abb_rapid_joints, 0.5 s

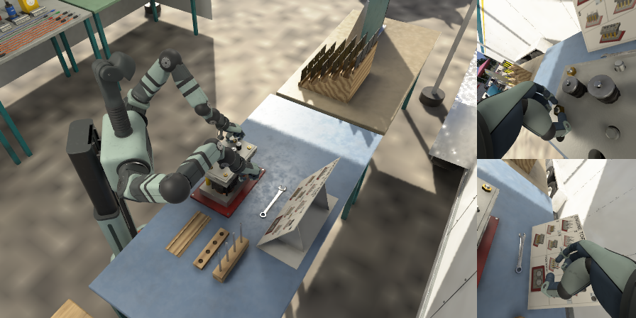R joints 143 43 52 117 57 0 -24, 501 -196 281, -1 1 -100, 99 10 -1, 15, tips 14 20 91, 15 58 92, 6 37 62, -9 33 55. L joints 144 2 33 117 38 4 23, 502 105 198, -1 -1 -100, -98 -20 1, 11, tips 14 -22 90, 14 -56 91, 6 -36 61, -8 -34 54. Torso joints 723. Base. Camera 285 -1114 1428, 12 66 -74, 98 -20 -1
T_ROB_R: MoveAbsJ [143.1,42.6,51.8,117.4,57.2,-0.2,-24.1], vmax, fine, tool0;
T_ROB_R: g_MoveTo 14.6;
T_ROB_R: Set_thumb [14.3,20.0,91.0];
T_ROB_R: Set_index [14.5,57.8,91.7];
T_ROB_R: Set_middle [5.6,36.7,62.2];
T_ROB_R: Set_ring [-8.5,33.4,54.9];
T_ROB_L: MoveAbsJ [143.5,2.1,33.0,117.3,38.5,4.2,22.9], vmax, fine, tool0;
T_ROB_L: g_MoveTo 11.1;
T_ROB_L: Set_thumb [14.4,-22.3,90.4];
T_ROB_L: Set_index [14.4,-55.6,91.2];
T_ROB_L: Set_middle [5.6,-36.4,61.1];
T_ROB_L: Set_ring [-8.2,-33.8,54.0];
Set_torso [723.0];
Set_base [0.0,0.0,0.0];

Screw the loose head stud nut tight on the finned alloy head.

T_ROB_R: MoveAbsJ [143.2,42.5,51.8,117.6,57.2,-0.2,-23.9], vmax, fine, tool0;
T_ROB_R: g_MoveTo 14.4;
T_ROB_R: Set_thumb [14.5,19.8,90.9];
T_ROB_R: Set_index [14.5,57.8,91.6];
T_ROB_R: Set_middle [5.6,36.7,62.4];
T_ROB_R: Set_ring [-8.6,33.9,54.3];
T_ROB_L: MoveAbsJ [135.8,-14.6,36.4,95.7,63.0,-28.5,63.4], vmax, fine, tool0;
T_ROB_L: g_MoveTo 9.0;
T_ROB_L: Set_thumb [15.1,-22.2,89.9];
T_ROB_L: Set_index [14.4,-52.1,91.2];
T_ROB_L: Set_middle [5.6,-36.5,61.5];
T_ROB_L: Set_ring [-8.2,-33.8,54.6];
Set_base [0.0,0.1,0.0];
